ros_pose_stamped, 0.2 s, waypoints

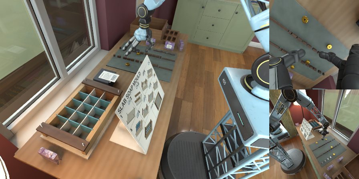R 582 -457 142, 0 -1 -100, 91 41 0, 42, tips 0 -40 165, 30 121 161, 0 25 160, -30 124 157. Base. Camera 549 500 726, 4 -70 -72, -99 -12 6
pose: {position: {x: 0.5820, y: -0.4569, z: 0.1415}, orientation: {x: 0.545, y: 0.838, z: -0.003, w: 0.003}}
gripper: {position: 0.0417}
thumb: {thumb_x: 0.0000, thumb_y: -0.0400, thumb_z: 0.1652}
index: {index_x: 0.0303, index_y: 0.1208, index_z: 0.1605}
middle: {middle_x: 0.0000, middle_y: 0.0251, middle_z: 0.1598}
ring: {ring_x: -0.0303, ring_y: 0.1245, ring_z: 0.1567}
base: {forward: 0.0000, left: 0.0000, turn_left: 0.000}

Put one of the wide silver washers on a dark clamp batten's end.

pose: {position: {x: 0.5564, y: -0.5069, z: 0.1323}, orientation: {x: 0.602, y: 0.798, z: -0.003, w: 0.003}}
gripper: {position: 0.0317}
thumb: {thumb_x: 0.0000, thumb_y: -0.0310, thumb_z: 0.1572}
index: {index_x: 0.0303, index_y: 0.1252, index_z: 0.1566}
middle: {middle_x: 0.0000, middle_y: 0.0238, middle_z: 0.1594}
ring: {ring_x: -0.0303, ring_y: 0.1251, ring_z: 0.1566}
